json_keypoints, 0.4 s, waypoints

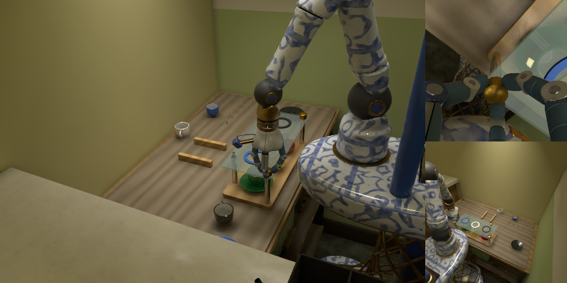R 293 159 159, 0 1 -100, 19 -98 -1, 20, tips 0 -18 145, 16 7 145, -15 11 145. Base. Camera -21 1014 839, 42 -74 -53, -89 -46 -7
{"arm": {"points": [293.2, 157.6, 279.4, 289.4, 178.1, 159.6, 297.1, 139.1, 159.3], "thumb": [0.0, -17.7, 145.3], "index": [15.7, 6.9, 144.7], "middle": [-15.5, 10.8, 145.0]}, "base": [0.0, 0.0, 0.000]}

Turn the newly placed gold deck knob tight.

{"arm": {"points": [292.4, 157.3, 279.2, 286.8, 180.1, 159.4, 297.9, 136.4, 159.0], "thumb": [0.0, -21.3, 145.5], "index": [19.7, 7.5, 145.2], "middle": [-17.4, 12.9, 145.4]}, "base": [0.2, 0.0, 0.000]}
